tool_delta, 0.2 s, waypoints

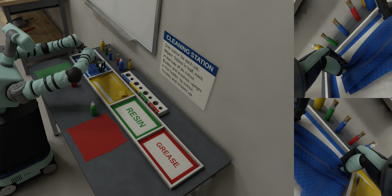R -268 1052 1404, -2 100 3, 78 0 62, 1, tips 11 32 104, 18 45 106, 4 48 106. L -377 1052 1540, -1 100 0, -79 -1 -61, 0, tips 13 -31 104, 17 -43 105, 3 -43 105. Base. Camera 1066, 5 68 73, 100 -7 0

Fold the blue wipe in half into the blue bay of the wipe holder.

R500500492500500500499t501503499i500497499m500498500 L500500492t500498500i500502500m500501500 B500500500
